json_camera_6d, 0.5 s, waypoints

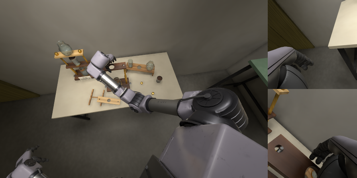R -182 -171 729, 13 39 91, -16 -90 41, 71, tips 15 4 124, 24 90 126, 5 90 125, -15 90 121, -36 87 109. L -600 422 621, 0 39 92, 81 55 -23, 96, tips 15 12 123, 26 -105 124, 5 -106 125, -16 -106 122, -40 -102 103. Base. Camera 932, 0 -39 -92
{"right": {"position": [-0.182, -0.171, 0.729], "rotation": [-0.979, 0.194, 0.054, -0.156, -0.900, 0.406], "gripper": 0.071, "thumb": [0.015, 0.004, 0.124], "index": [0.024, 0.090, 0.126], "middle": [0.005, 0.090, 0.125], "ring": [-0.015, 0.090, 0.121], "little": [-0.036, 0.087, 0.109]}, "left": {"position": [-0.600, 0.422, 0.621], "rotation": [0.593, -0.740, 0.316, 0.805, 0.545, -0.233], "gripper": 0.096, "thumb": [0.015, 0.012, 0.123], "index": [0.026, -0.105, 0.124], "middle": [0.005, -0.106, 0.125], "ring": [-0.016, -0.106, 0.122], "little": [-0.040, -0.102, 0.103]}, "base": [0.000, 0.000, 0.000]}

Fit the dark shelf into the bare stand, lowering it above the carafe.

{"right": {"position": [-0.180, -0.173, 0.733], "rotation": [-0.988, 0.144, -0.059, -0.154, -0.852, 0.500], "gripper": 0.071, "thumb": [0.015, 0.003, 0.124], "index": [0.024, 0.090, 0.126], "middle": [0.005, 0.090, 0.125], "ring": [-0.015, 0.090, 0.121], "little": [-0.037, 0.087, 0.109]}, "left": {"position": [-0.600, 0.422, 0.621], "rotation": [0.593, -0.741, 0.315, 0.805, 0.545, -0.233], "gripper": 0.096, "thumb": [0.015, 0.012, 0.123], "index": [0.026, -0.105, 0.124], "middle": [0.005, -0.106, 0.125], "ring": [-0.016, -0.106, 0.122], "little": [-0.040, -0.102, 0.103]}, "base": [0.000, 0.000, 0.000]}
